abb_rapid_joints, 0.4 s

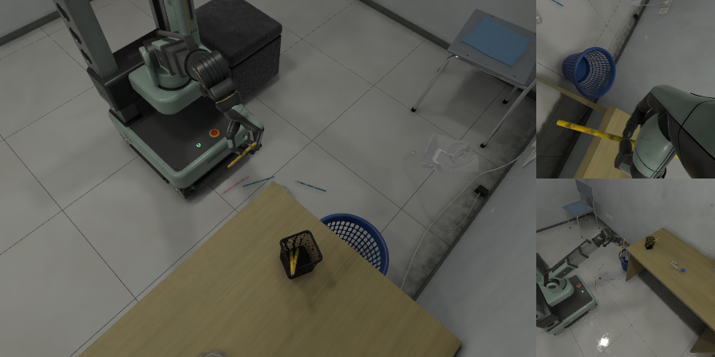R joints 18 124 109 104 10 -81 -96, 678 -193 842, 48 -62 -62, 51 77 -38, 0, tips 18 37 106, 19 54 108, 6 44 66, -10 41 59. Torso joints 171. Camera 1054 -527 1624, -32 37 -87, 72 69 3
MoveAbsJ [17.7,123.6,108.9,104.2,10.4,-81.2,-96.4], vmax, fine, tool0;
g_MoveTo 0.0;
Set_thumb [18.2,36.7,106.2];
Set_index [19.3,54.1,107.7];
Set_middle [6.2,44.4,66.4];
Set_ring [-10.1,41.5,59.1];
Set_torso [171.1];

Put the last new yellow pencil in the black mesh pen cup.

MoveAbsJ [17.3,127.1,139.6,135.0,6.9,-69.7,-79.9], vmax, fine, tool0;
Set_thumb [18.6,39.5,105.1];
Set_index [19.8,51.1,105.7];
Set_middle [6.1,43.7,67.1];
Set_ring [-10.1,41.5,59.0];
